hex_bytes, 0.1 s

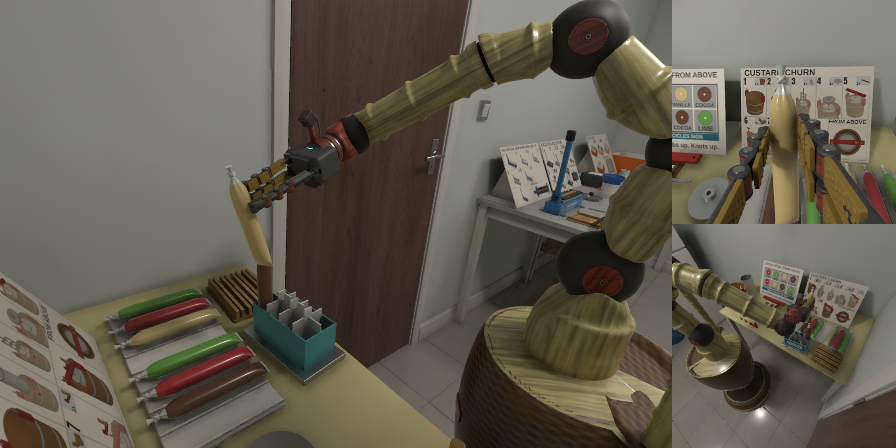R -128 209 609, -63 34 -70, -74 2 67, 29. Base. Camera 540, 3 37 93, 100 -7 0

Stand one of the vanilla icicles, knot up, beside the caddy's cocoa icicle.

76D7E775C8248CA7E7FF1800800800
